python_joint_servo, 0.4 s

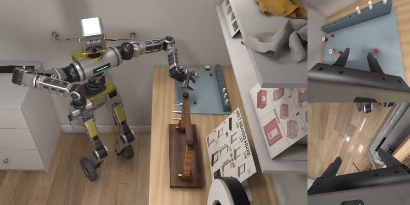R joints -24 129 35 112 -55 81 -140, 376 -275 272, 0 0 -100, 0 100 0, 110. L joints 70 79 -76 116 -135 103 61, 393 497 143, 13 66 -74, 52 -68 -52, 54. Torso joints 385. Base. Camera 1466 -664 1437, -58 45 -68, 62 79 0
right.servo_j([-0.416, 2.255, 0.613, 1.962, -0.965, 1.421, -2.447])
right.gripper.move(0.110)
left.servo_j([1.215, 1.386, -1.327, 2.017, -2.361, 1.803, 1.073])
left.gripper.move(0.054)
torso.move(0.385)
base.move(0.000, 0.000, 0.000)

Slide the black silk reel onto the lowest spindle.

left.servo_j([1.154, 1.486, -1.311, 1.940, -2.271, 1.773, 1.356])
